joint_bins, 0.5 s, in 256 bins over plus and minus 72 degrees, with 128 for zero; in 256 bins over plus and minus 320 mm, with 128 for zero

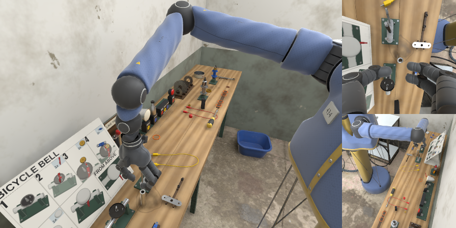R joints 102 18 -111 105 -70 9 10, 693 19 137, -5 1 -100, -97 25 5, 32, tips 0 -28 158, 15 27 161, -15 26 160. Torso joints 781. Base. Camera 509 474 736, 13 -83 -54, -99 -17 2

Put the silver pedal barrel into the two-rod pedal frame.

125 126 127 126 130 126 128 54 128 128 128 128 128 128 128 128 128 128 128 128 128
